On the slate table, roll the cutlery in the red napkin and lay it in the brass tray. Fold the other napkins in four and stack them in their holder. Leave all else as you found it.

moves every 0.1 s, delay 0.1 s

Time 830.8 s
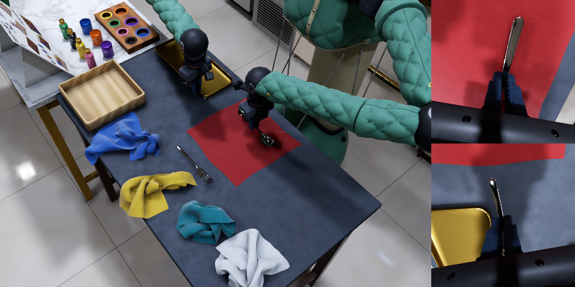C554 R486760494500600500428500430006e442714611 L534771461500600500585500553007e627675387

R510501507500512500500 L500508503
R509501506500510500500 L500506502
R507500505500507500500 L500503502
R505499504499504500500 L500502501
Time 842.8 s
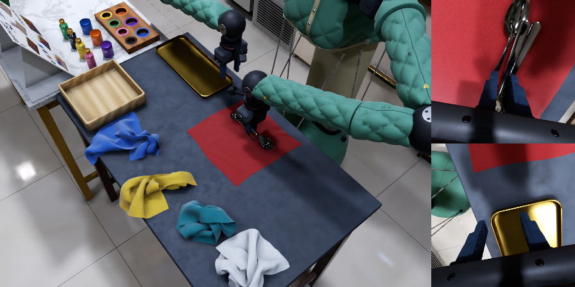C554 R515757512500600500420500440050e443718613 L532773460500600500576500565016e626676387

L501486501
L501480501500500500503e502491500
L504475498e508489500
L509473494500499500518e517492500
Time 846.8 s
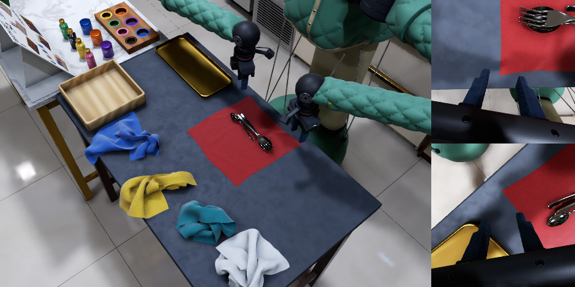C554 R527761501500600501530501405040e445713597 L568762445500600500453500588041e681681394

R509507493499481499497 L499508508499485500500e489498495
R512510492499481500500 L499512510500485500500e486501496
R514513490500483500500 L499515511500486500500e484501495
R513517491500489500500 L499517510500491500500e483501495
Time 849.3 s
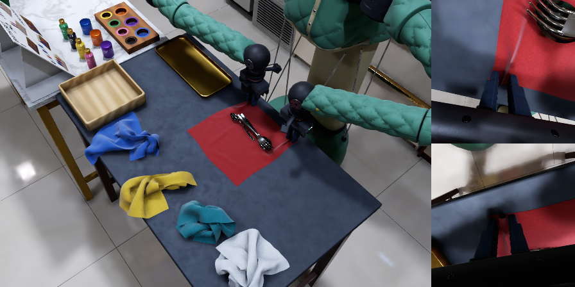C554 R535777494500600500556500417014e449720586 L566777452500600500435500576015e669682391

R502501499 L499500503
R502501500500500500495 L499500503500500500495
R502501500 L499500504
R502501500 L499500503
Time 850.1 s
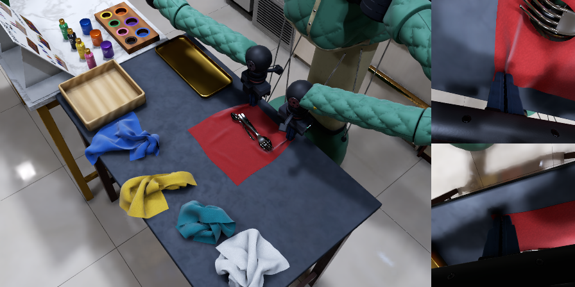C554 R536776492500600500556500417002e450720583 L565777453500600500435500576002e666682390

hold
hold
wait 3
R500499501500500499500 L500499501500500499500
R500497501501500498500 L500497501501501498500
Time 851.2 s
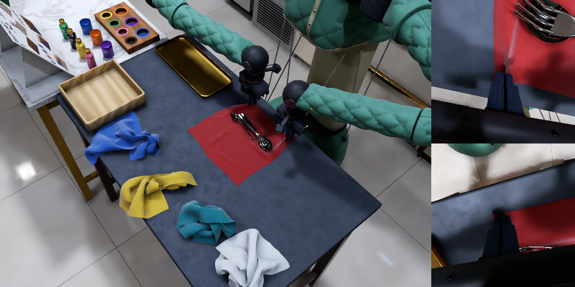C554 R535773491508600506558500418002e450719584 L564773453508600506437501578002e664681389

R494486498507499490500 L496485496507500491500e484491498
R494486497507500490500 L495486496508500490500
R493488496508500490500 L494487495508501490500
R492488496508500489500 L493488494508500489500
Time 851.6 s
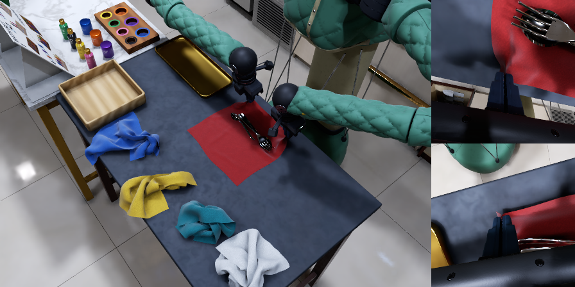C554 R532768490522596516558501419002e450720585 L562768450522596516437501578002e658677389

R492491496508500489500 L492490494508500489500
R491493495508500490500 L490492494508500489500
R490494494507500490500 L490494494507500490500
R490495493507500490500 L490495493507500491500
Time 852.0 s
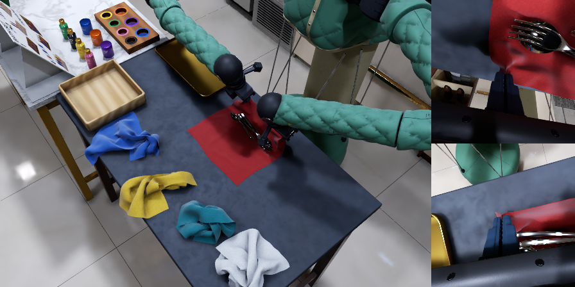C554 R528765487536589527559501419002e450722584 L558765447536589527437502578002e649676387

R491496494506500492500 L491497494506500492500
R493497495505500494500 L493497495505500493500
R495498497503500495500 L495498497503500495500
R497499499502500497500 L497498498502500497500
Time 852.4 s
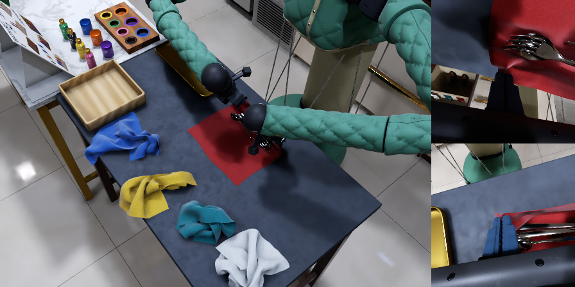C554 R525764484545583533558501419002e452724583 L555764445545583534438502578002e643676387

L499498500
R500498500
hold
R500499501
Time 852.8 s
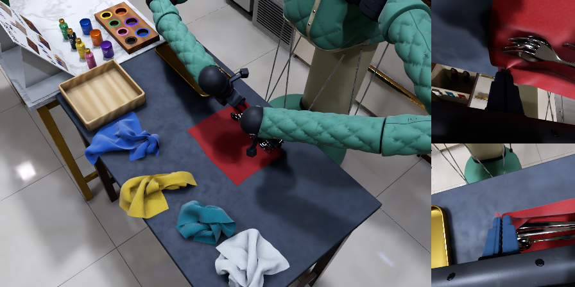C554 R524764484546582534558501419002e452724582 L554764444546582535438502578002e642676387

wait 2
R499499501501500499500 L499499500500500499500
R498499500502500498500 L498499500501500498500e487499500
R497499498503500496500 L496499499503500496500e485498499
R496499497504499494500 L495499497505500494500
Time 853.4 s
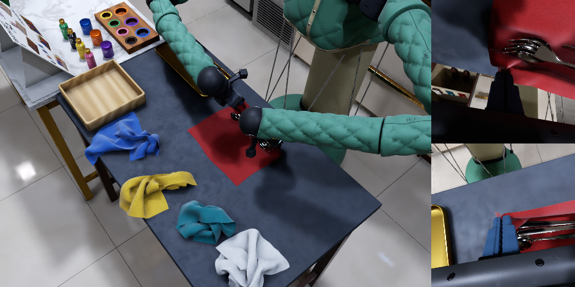C554 R524764484548580536558502419002e452725582 L554764444548580535438502578002e639676387

R494500496505499493500e503495490 L494500496506500493500
R493502496506500492500e500489490 L493502495506500492500
R491500495506501492500e502493489 L492501495505500492500
R492501495506500492500e506504489 L493501495506500492500
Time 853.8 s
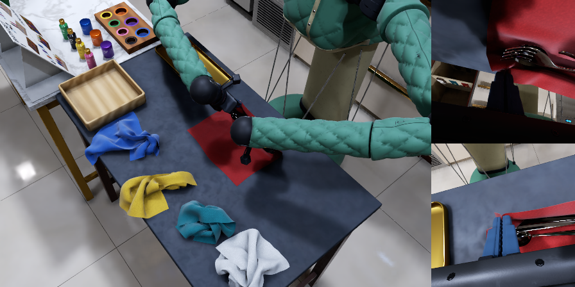C554 R520765481557570543559502419002e453722579 L550765441557570543438502578002e632677387

R493502496506500492500e505500487 L493501496506500492500
R493503495506500492500e503491486 L493502496506500492500
R492502495505500493500e504492485 L493502496505501492500
R493503496505500493500e506498485 L493503495505500493500
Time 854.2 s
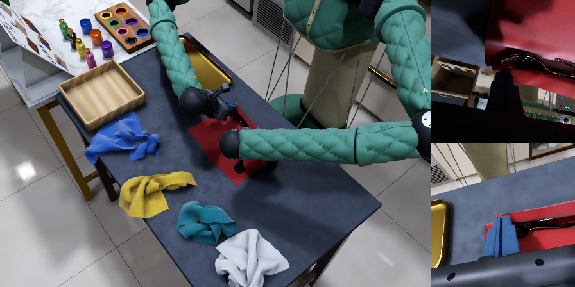C554 R517766479564560548559502419002e453720575 L547766439564560548438502579002e623679387

R494503497504500494500e506500486 L493503496505500494500
R495502497504500495500e506499485 L495503497504500495500
R497501498503500496500e506501487 L496501499502500496500
R498501499 L498500499501500497500
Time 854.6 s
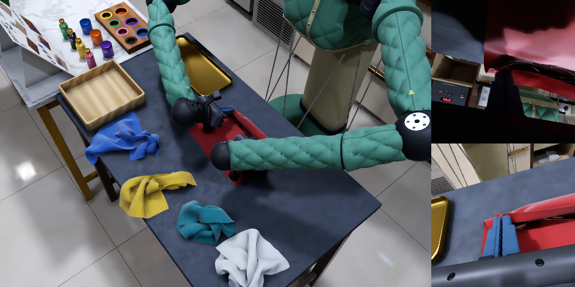C554 R515768477568552552559502419002e455719572 L545768437568552552439503579002e618681388

R499500501500500499500
L501499501
hold
R500498501
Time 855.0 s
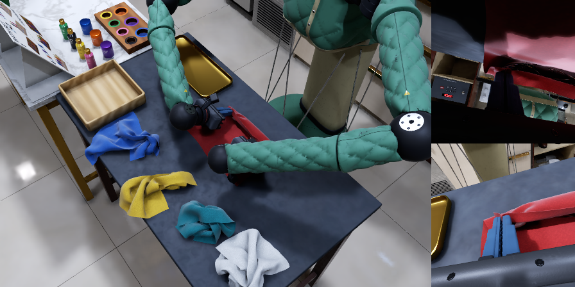C554 R514768477569550552559501419002e455719572 L544768437569550552439503579002e617681388

hold
hold
hold
hold
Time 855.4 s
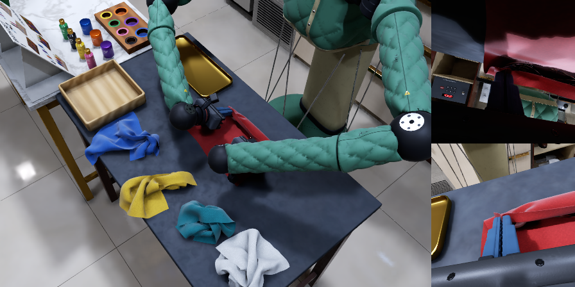C554 R514768477569550552559501419002e455719572 L544768437569550552439503579002e617681388

hold
R499500500 L499500500
R498502499500500500526 L497502499500500500526
R497502500 L498502498
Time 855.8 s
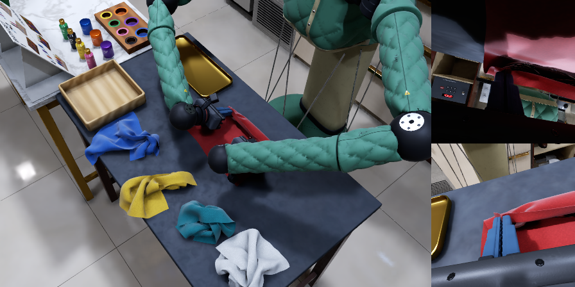C554 R514769476569550552559501419002e455719571 L544769436569550552439503579002e616682388

R497501501 L499501498
R497499501 L499499498
R497498500 L498498499500500501503
R495498497499500501500 L495497497499500502500
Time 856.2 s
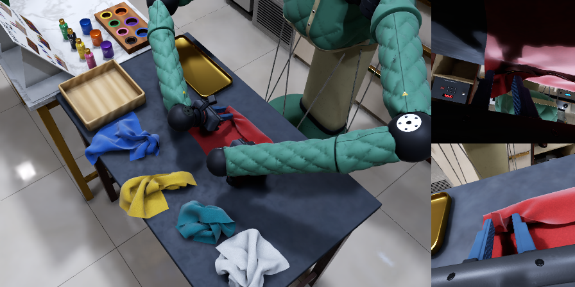C554 R512769476569550552559502419028e455719571 L543769435569550552439503579028e616682388

R493497495499500502500e503494491 L493496495498500502500
R490496494498500503500e501483488 L490496493498500502500
R488496493497500504503e500476487 L489496492497500503500
R486495492496500506500e501479488 L487495490496500506503
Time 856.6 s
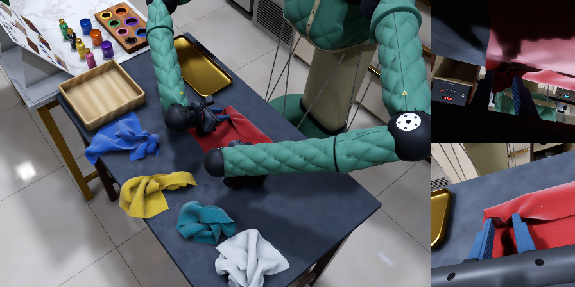C554 R509769473568553551559502419028e454713569 L540769432568553551438503579028e614681388

R485494491494500508504e501484490 L487493489494500508504
R484492491492500510500 L486492488492500510500
R483491491490500513500 L486491488490500513500
R484490492489500514500 L486491489489500514500e503489500
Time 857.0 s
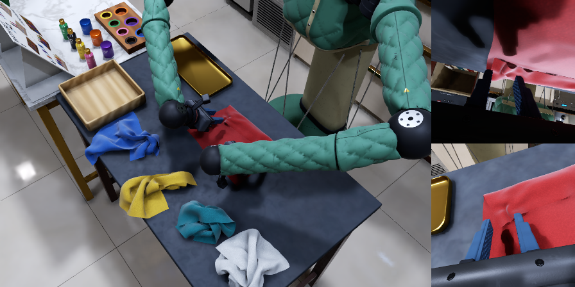C554 R501766469559568544559502419033e453704568 L533766426559568544438502578032e617678388

R486491492489500515500 L488491490489500515503
R487493493489500515500 L489492490489500515500
R488494494489500515503 L490494490489500515500
R487495494489500514500 L490495491489500514500
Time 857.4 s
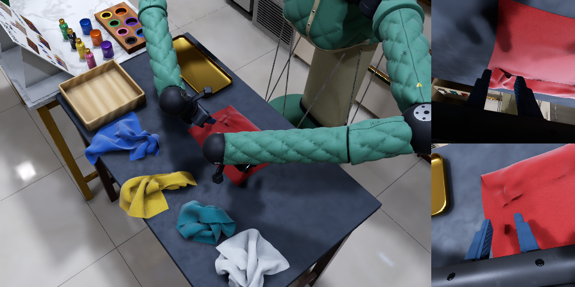C554 R496764465544583534559502419033e450695571 L528764422544583534438501578035e623673387

R487497493488500514500 L489497491489500514500
R487498493489500514500 L489497491489500514500
R487498494489500515500e499484501 L489498491488500515500e508497500
R487498494489500515500 L490498490488500515500e509497500
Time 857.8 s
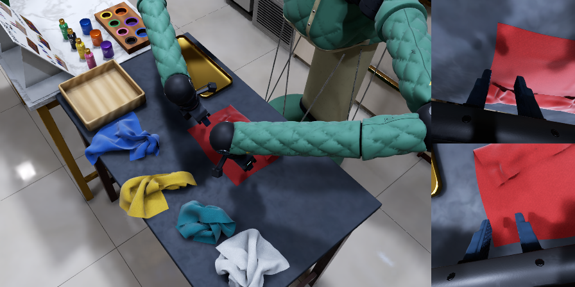C554 R490763462526595520558501419036e448687574 L524763418526595520437501578035e630671387

R488498495489500514500 L491498491489500515500e509500500
R490498496490500513500 L492499492491500513500
R491498496491500512500 L493499494492500512500
R493499498494500508500 L495499496494500508500
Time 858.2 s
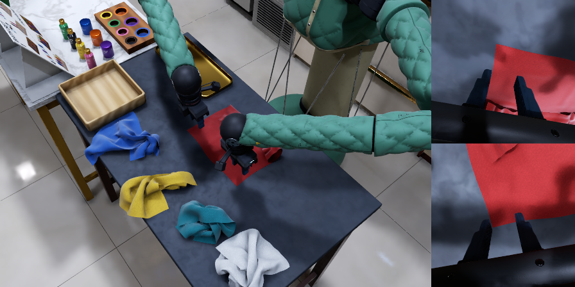C554 R485763460506600505558500419036e447681576 L520763414507600505437500578035e636671387

R496498499496500505500 L498498498496500505500
L499498500
R500499501 L500498501499500501500
hold
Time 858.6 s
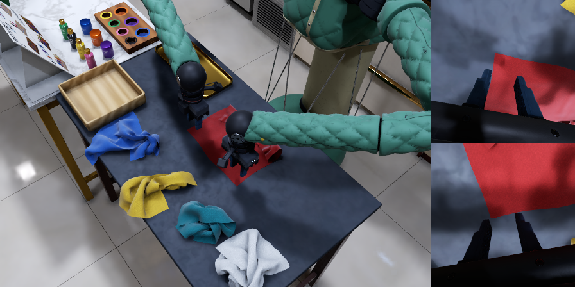C554 R484763459500600500558500419036e447680577 L519763413500600500437500578035e637671387

hold
R501498502500502500500 L500498501500502500500
R500498502500504500500 L500498501500504500500
R500499502500508500500 L500499501500508500500
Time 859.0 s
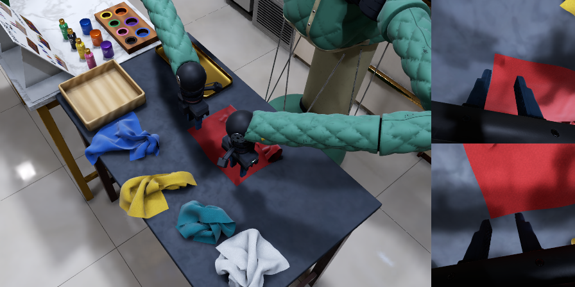C554 R484763459500600500557500418036e447680577 L519763412500600500439500579035e637671387

R499499502500512500500 L500499501500513500500
R499499502500516500500 L500499501500516500500e492500500
R499499502500517500500 L500498500500518500500
R500499502500518500500 L500498500500519500500
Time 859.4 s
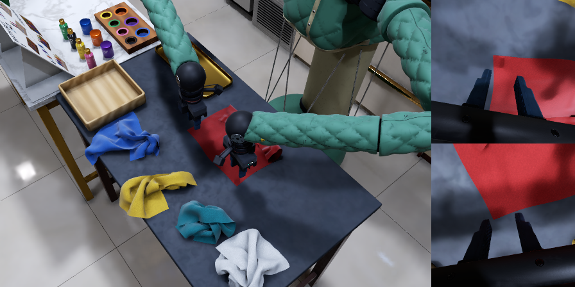C554 R483763459500600501537501407036e447680577 L518763412500600500459500591035e637671387

R499499502500518500497 L501499501500519499500
R499499502500518499500 L501499501500519499500
R499499503500519499500 L500499501500519500497e492500500
R499500503500519500500 L500500500500519500500
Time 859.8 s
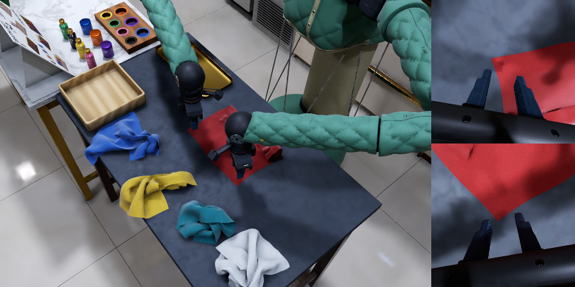C554 R483764459501600501515501401033e447681578 L518764412501600501482500598035e637671387

R499500502500519500500 L500500501500519500500
R500501502501518500500e502503495 L500500501501519500500
R499501502501518500500 L500500500501519500500
R499500502500518500500 L500501500500519500500
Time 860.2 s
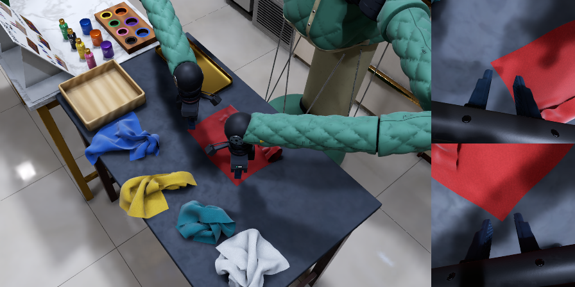C554 R482764460501600501487502401033e447680578 L518764412501600501510499599032e636671387

R499502503500518500500 L500502501500519500500
R499502503500518500500 L500501501500519500500
R499502502501518500497 L500502501501519500500
R499503502501518500500 L500503500501519500500
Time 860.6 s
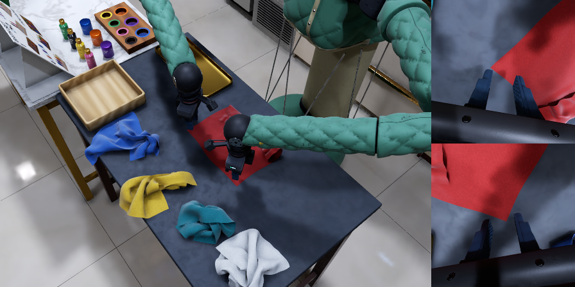C554 R482766461502600501461502408033e446681579 L518766411502600501537498593032e636673387

R499503502501518500500 L500503500500518500500e491501500
R499505502500519500500e502505494 L500504500500518500500
R499506502500519500500e502505495 L500505501500519500497
R499507502500518500500 L500508501501519500500
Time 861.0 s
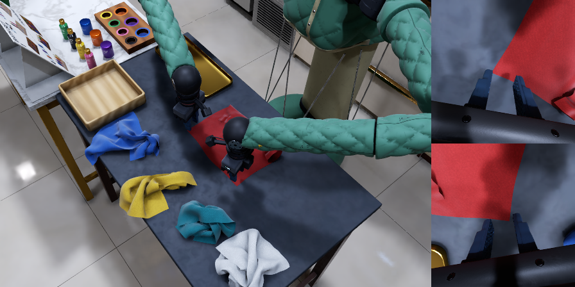C554 R481768461503600502438503422030e446682578 L518768411502600502561497579032e635673387

R500511503501517500500 L500511500501518500500
R500513502501513500500 L501513500500513500500
R500514502500509500500 L501514501500509500500
R500510502 L500510502
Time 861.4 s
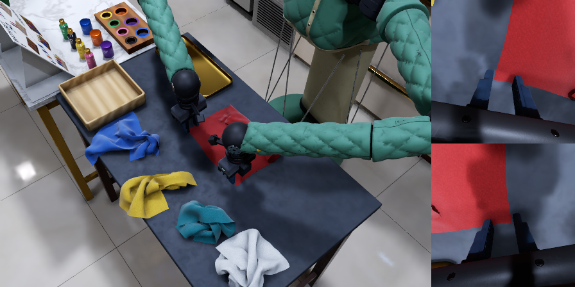C554 R481773461503600503422504437030e447685578 L518774411503600502577496563029e633675387

R500506502 L500505502
R501503501 L501502501
R501502501 L501501501e492500500
L500501501
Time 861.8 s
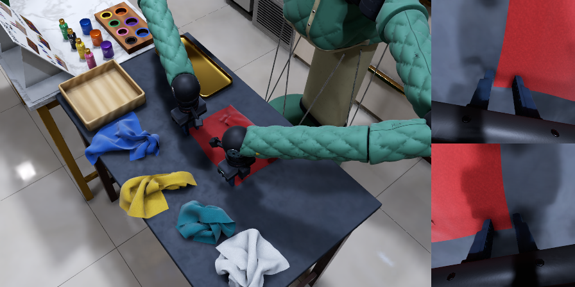C554 R481777461503600502421504439030e447686578 L518777411503600502579496562029e633676387

R500501501
R500501501500500500500
hold
hold
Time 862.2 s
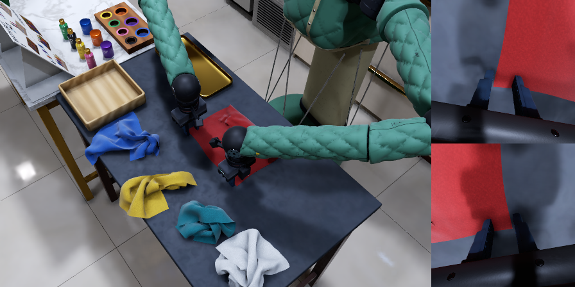C554 R481777461503600502421503439030e447686578 L518777411503600502579497562029e632675387

R501501501500500500495 L501500501500500500496
R501501502500500500490 L501500502500500500491
R502501502 L502500502
R502501503500500500492 L503500503500500500486
R503501504 L503500503500500500492
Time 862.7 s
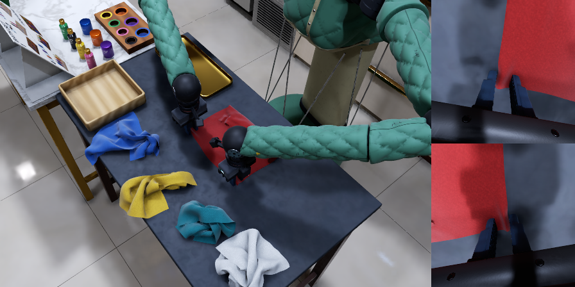C554 R481777461503600502421503439013e447686578 L518777411503600502579497562016e633676387

R503501503500500500497 L503500503500500500493
R503501503 L503500503
R503501503500500500495 L503500503500500500495
R503501504 L503500503
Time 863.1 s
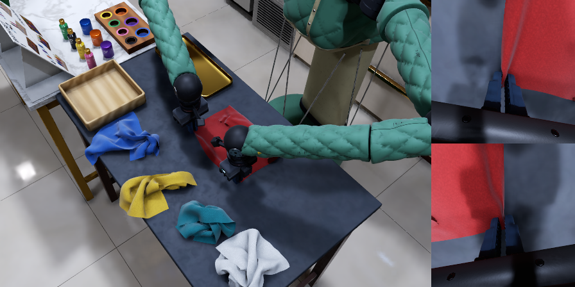C554 R482777462502600502421503439002e447686578 L519777412503600502579497562002e634676387

R503501504 L503501503
R503501503 L503501503
R503501503 L503500504
L503501503
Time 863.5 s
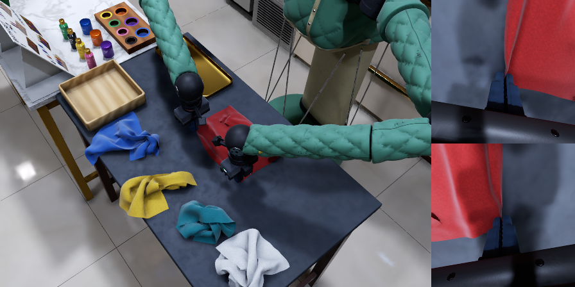C554 R483777463502600502421503439002e447686578 L520777412503600502579497561002e634676387

R502501503
hold
hold
hold
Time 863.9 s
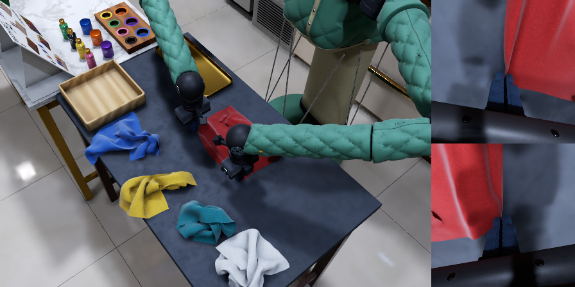C554 R484777463502600502421503439002e446686578 L520777413503600502579497561002e635676387

hold
hold
hold
hold
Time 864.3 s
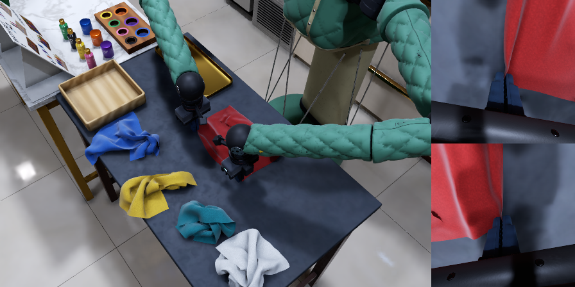C554 R484777463502600502421503439002e446686578 L520777413503600502579497561002e635676387

hold
hold
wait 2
R501499502 L502499502
R501496502 L503496502500500500500
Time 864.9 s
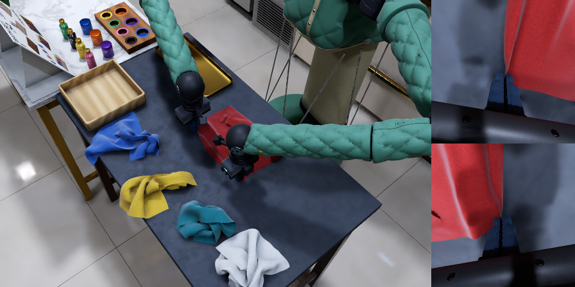C554 R484777463502600502421503439002e446686579 L520777413503600502579497561002e635676387

R502491502499500500500 L504491503
R503485503499500501500 L504485504499500501500
R505482505499500501500 L505481506
R506481506499500501500 L507480506499500501500
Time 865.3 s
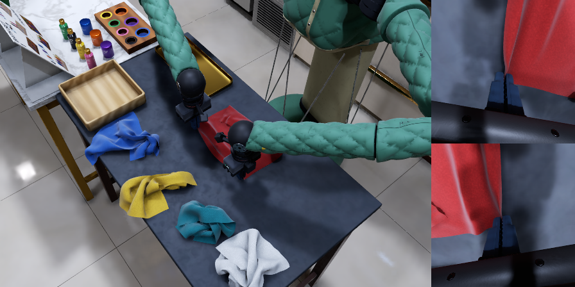C554 R485772464502600501421502439002e446683580 L522772414502600501579498561002e638675387

R507481506499500501500 L508481506499500502500e504494501
R507480506499500502500 L508481507499500502500e505494501
R509480508498500502500 L509480508498500502500
R511480510498500502500 L511479510
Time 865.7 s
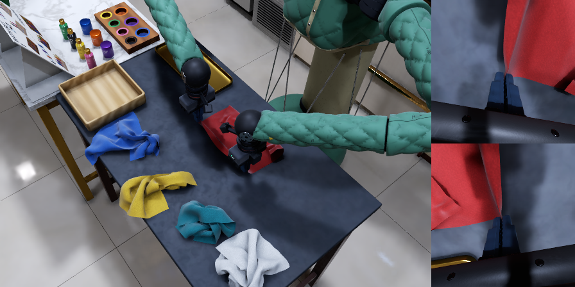C554 R488764467499600500421499439002e445678582 L525764416499600499579501561002e644672387

R512480510498500502500 L513479511499500502500
R513481510499500502500 L513481511498500502500
R515483512499500502500 L515484511498500502500
R516484513498500503500 L515485512498500502500
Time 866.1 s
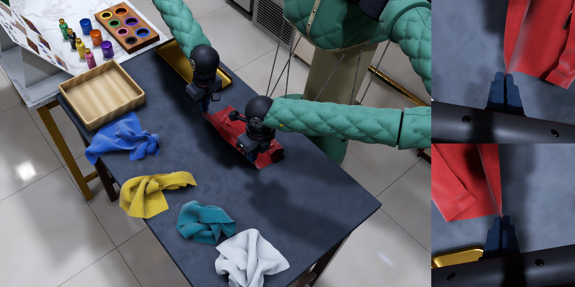C554 R493757471496600497421495439002e445673585 L531757420496600497579505561002e651672388

R517487514498500503500 L516486514498500503500
R517489515498500503500e501491500 L517488515498500503500
R517491515498500503500 L518490515498500503500
R518491514498500503500 L519492515498500502500e515501502
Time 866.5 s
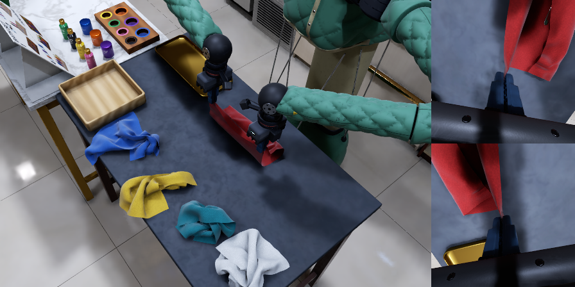C554 R500752476491599494421490439002e445668587 L538752426491599494578511561002e660673389

R519494515498500502500 L519494515498500502500e515501502
R519495515 L519495515e514502502
R519498516499500501500 L519498516499500501500
R520500516 L519500516
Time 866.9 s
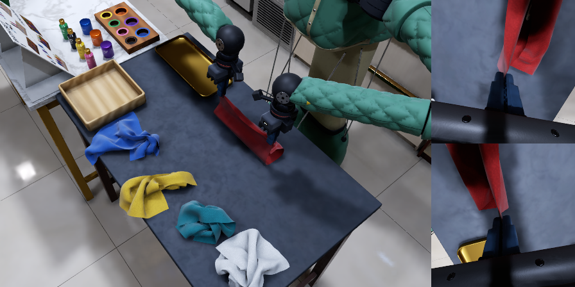C554 R508751482489599492422486439002e444666587 L546751432489599492578514561002e667674391

R520504516 L519504516
R520507515 L519506515
R518509514 L519509515
R517510514 L518510514
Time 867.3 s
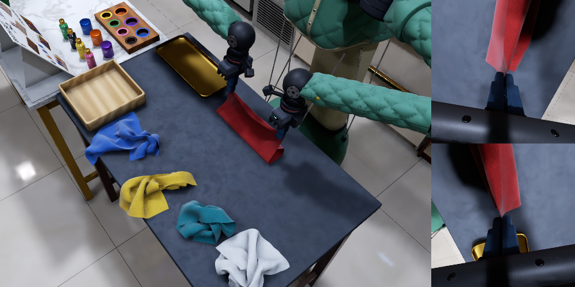C554 R516754488489599492422486439002e445668586 L554754438489599492578514561002e673677392

R516511513 L515511513
R514512512 L513511512
R511512510501500499500 L512511510501500499500
R510512509501500498500 L510512508
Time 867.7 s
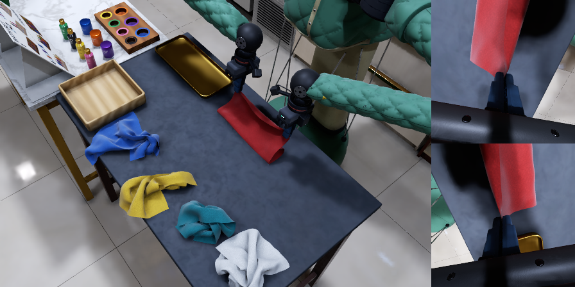C554 R522759492489599492422487439002e445671585 L560759442489599492578513561002e677679393

R510513508501500498500 L510513508501500498500
R508513507e502510494 L509513508501500498500
R507512506501500499500 L507512507e497501499
R507511506 L507511506501500499500e495500500
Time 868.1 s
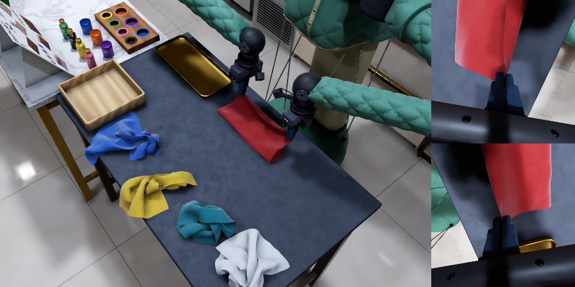C554 R525765495491599494421489439002e445675584 L563765445491599494578511561002e677681393

R506510506501500499500 L506509505
R505509505 L505508505
R504507504500500499500 L504507504500500499500
R504507504 L503507503
